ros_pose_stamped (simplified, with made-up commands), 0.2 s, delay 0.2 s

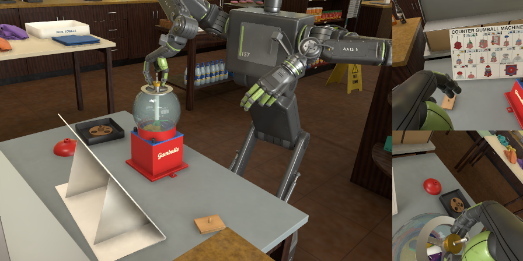R 435 -202 336, -1 1 -100, 15 -99 -2, 29, tips 16 24 124, 23 68 125, 7 68 125, -10 42 56, -22 42 51. L 380 147 341, -1 -51 -86, -100 0 1, 70, tips 15 -5 125, 24 -89 125, 6 -89 125, -10 -41 66, -21 -39 60. Base. Camera 1319 617 722, -73 -53 -43, -60 80 5
right_pose: {position: {x: 0.4349, y: -0.2016, z: 0.3361}, orientation: {x: -0.997, y: -0.077, z: 0.006, w: 0.008}}
right_gripper: {position: 0.0290}
right_thumb: {thumb_x: 0.0157, thumb_y: 0.0237, thumb_z: 0.1245}
right_index: {index_x: 0.0235, index_y: 0.0676, index_z: 0.1246}
right_middle: {middle_x: 0.0068, middle_y: 0.0679, middle_z: 0.1247}
right_ring: {ring_x: -0.0098, ring_y: 0.0415, ring_z: 0.0563}
right_little: {little_x: -0.0218, little_y: 0.0420, little_z: 0.0509}
left_pose: {position: {x: 0.3797, y: 0.1468, z: 0.3407}, orientation: {x: 0.682, y: -0.682, z: 0.182, w: 0.190}}
left_gripper: {position: 0.0696}
left_thumb: {thumb_x: 0.0151, thumb_y: -0.0045, thumb_z: 0.1246}
left_index: {index_x: 0.0238, index_y: -0.0888, index_z: 0.1253}
left_middle: {middle_x: 0.0060, middle_y: -0.0895, middle_z: 0.1251}
left_ring: {ring_x: -0.0098, ring_y: -0.0406, ring_z: 0.0664}
left_little: {little_x: -0.0210, little_y: -0.0389, little_z: 0.0595}
base: {forward: 0.0000, left: 0.0000, turn_left: 0.000}

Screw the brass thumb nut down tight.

right_pose: {position: {x: 0.4334, y: -0.2003, z: 0.3349}, orientation: {x: -0.858, y: -0.513, z: 0.004, w: 0.010}}
right_gripper: {position: 0.0295}
right_thumb: {thumb_x: 0.0157, thumb_y: 0.0228, thumb_z: 0.1244}
right_index: {index_x: 0.0235, index_y: 0.0674, index_z: 0.1246}
right_middle: {middle_x: 0.0068, middle_y: 0.0689, middle_z: 0.1247}
right_ring: {ring_x: -0.0098, ring_y: 0.0415, ring_z: 0.0573}
right_little: {little_x: -0.0209, little_y: 0.0412, little_z: 0.0515}
left_pose: {position: {x: 0.3798, y: 0.1459, z: 0.3411}, orientation: {x: 0.682, y: -0.682, z: 0.183, w: 0.188}}
left_gripper: {position: 0.0694}
left_thumb: {thumb_x: 0.0153, thumb_y: -0.0047, thumb_z: 0.1246}
left_index: {index_x: 0.0234, index_y: -0.0878, index_z: 0.1254}
left_middle: {middle_x: 0.0060, middle_y: -0.0897, middle_z: 0.1251}
left_ring: {ring_x: -0.0098, ring_y: -0.0407, ring_z: 0.0664}
left_little: {little_x: -0.0216, little_y: -0.0386, little_z: 0.0596}
base: {forward: -0.0002, left: 0.0002, turn_left: 0.000}
